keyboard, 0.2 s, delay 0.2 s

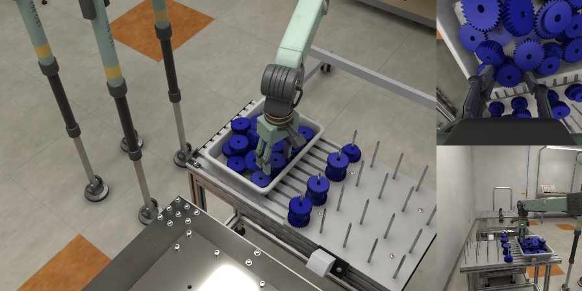R 99 947 779, 0 100 0, 83 0 56, 61. Base. Camera 1016, -3 75 66, 100 4 0

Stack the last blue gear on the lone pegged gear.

> f1 x41
